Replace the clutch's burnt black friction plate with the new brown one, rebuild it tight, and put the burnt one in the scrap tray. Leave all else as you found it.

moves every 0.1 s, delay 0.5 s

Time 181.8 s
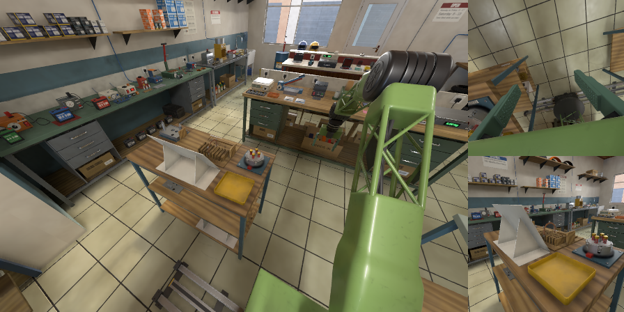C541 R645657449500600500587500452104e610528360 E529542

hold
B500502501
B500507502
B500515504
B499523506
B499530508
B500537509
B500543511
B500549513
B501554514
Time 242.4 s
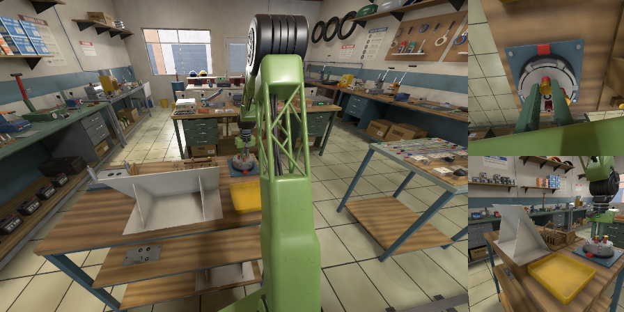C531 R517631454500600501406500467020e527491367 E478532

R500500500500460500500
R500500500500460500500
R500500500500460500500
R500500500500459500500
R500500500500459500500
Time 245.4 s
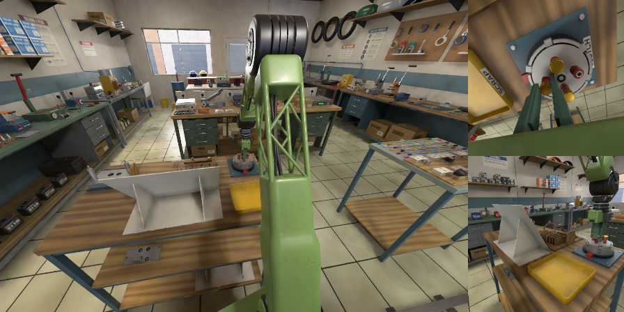C531 R517631454500600500480500598020e526492367 E478532

R500500500500460500500
R500500500500470500500
R500500500500486500500
R500500500500496500500
hold
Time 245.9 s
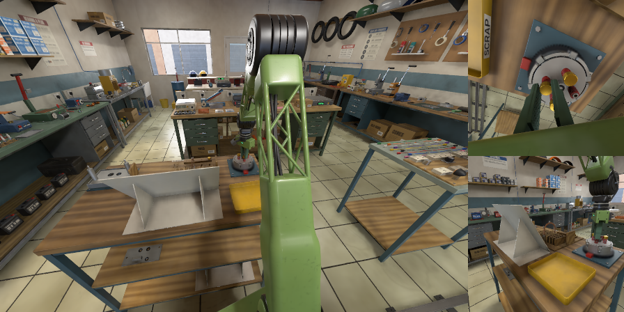C531 R517631454500600500418500558020e526491367 E478532

hold
R500500500500500500510
R500500500500500500508
hold
hold
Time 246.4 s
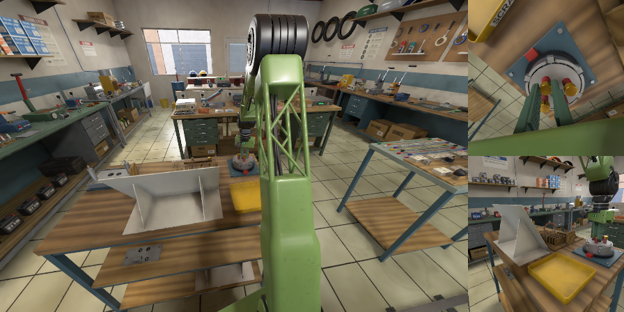C531 R517631454500600501403500526020e526491367 E478532

R500500500500510500500
R500500500500526500500
R500500500500537500500
R500500500500541500500
R500500500500541500500
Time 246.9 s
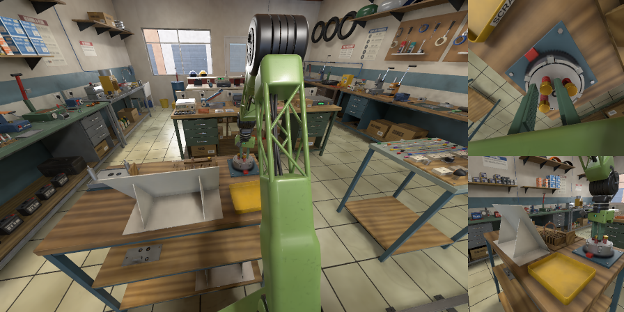C531 R517631454500600501403500526030e526491367 E478532

R500500500500541500500
R500500500500541500500
R500500500500541500500
R500500500500541500500
R500500500500541500500
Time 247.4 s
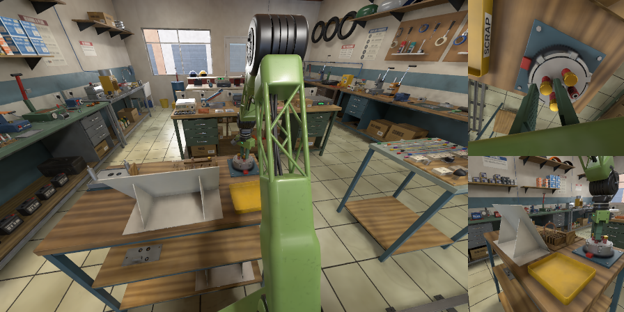C531 R517631454500600500438500578028e526491367 E478532

R500500500500541500500
R500500500500541500500
R500500500500541500500
R500500500500541500500
R500500500500541500500
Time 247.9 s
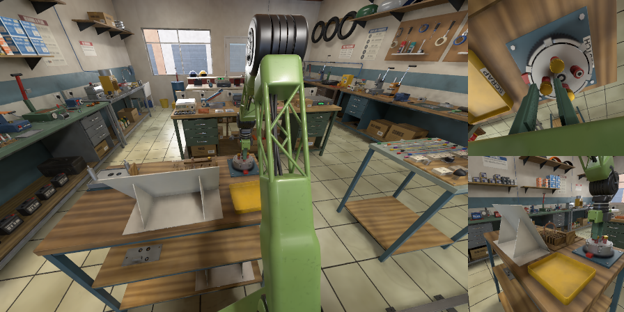C531 R517631454501600500511500599028e526492367 E478532

R500500500500541500500
R500500500500542500500
R500500500500542500500
R500500500500541500500
R500500500500541500500
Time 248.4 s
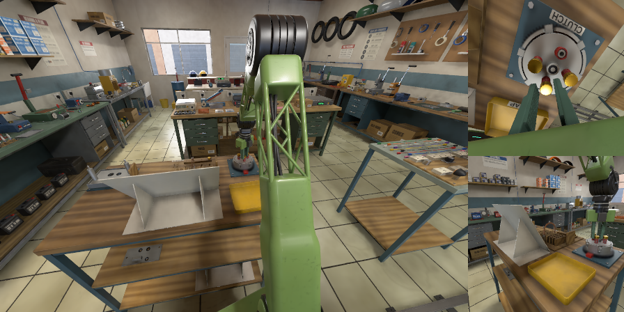C531 R517631454501600500577500563028e526492367 E478532

R500500500500541500500
R500500500500541500500
R500500500501541500500
R500500500501541500500
R500499500500541500500
